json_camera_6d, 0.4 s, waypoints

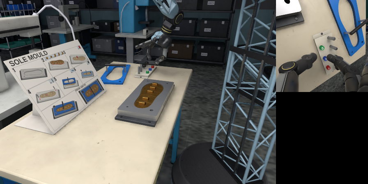R 94 -204 1257, -36 76 54, -70 -60 39, 26, tips 0 -26 176, 30 125 157, 0 23 178, -30 125 157. Camera 454, 0 -91 -42
{"arm": {"position": [0.094, -0.204, 1.257], "rotation": [-0.617, 0.241, -0.749, -0.702, -0.599, 0.385], "gripper": 0.026, "thumb": [0.000, -0.026, 0.176], "index": [0.030, 0.125, 0.157], "middle": [0.000, 0.023, 0.178], "ring": [-0.030, 0.125, 0.157]}}

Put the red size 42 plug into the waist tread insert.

{"arm": {"position": [0.093, -0.227, 1.349], "rotation": [-0.204, 0.447, -0.871, -0.974, -0.179, 0.137], "gripper": 0.027, "thumb": [0.000, -0.026, 0.176], "index": [0.030, 0.125, 0.157], "middle": [0.000, 0.024, 0.178], "ring": [-0.030, 0.125, 0.157]}}
